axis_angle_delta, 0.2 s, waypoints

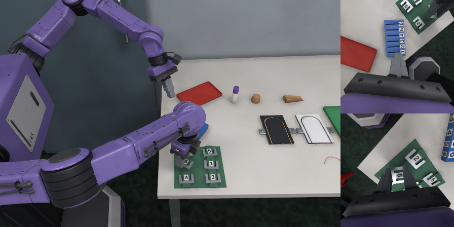R 582 -121 44, -9 0 -100, 63 78 -6, 31. L 577 109 136, 23 -36 -90, -84 -55 0, 0. Camera 511 -571 746, 6 69 -72, 99 -13 -4

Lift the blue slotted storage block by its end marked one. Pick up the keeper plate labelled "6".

right position: 0.0 0.0 -0.1; rotation: 0.11 -0.09 0.99 1.7; gripper: 0.0
left position: 0.0 0.0 -0.3; rotation: -0.01 0.05 1.00 0.6
